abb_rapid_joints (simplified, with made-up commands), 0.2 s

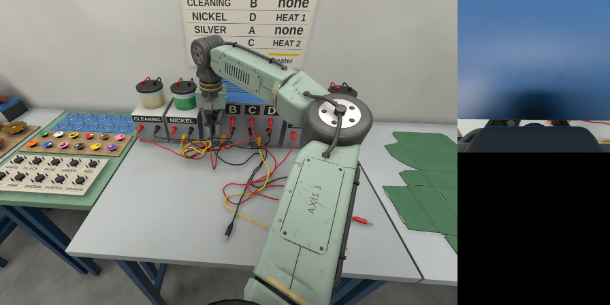R joints 31 108 -88 77 106 -94 47, 812 92 892, 3 0 -100, 0 -100 0, 11. Torso joints 564. Base. Camera 240 5 1301, 75 5 -66, 6 -100 0
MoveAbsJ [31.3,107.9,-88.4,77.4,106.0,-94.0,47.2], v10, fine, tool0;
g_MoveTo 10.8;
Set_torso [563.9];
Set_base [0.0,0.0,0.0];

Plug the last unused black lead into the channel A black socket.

MoveAbsJ [31.2,107.9,-88.7,77.3,106.1,-93.8,47.1], v10, fine, tool0;
g_MoveTo 26.3;
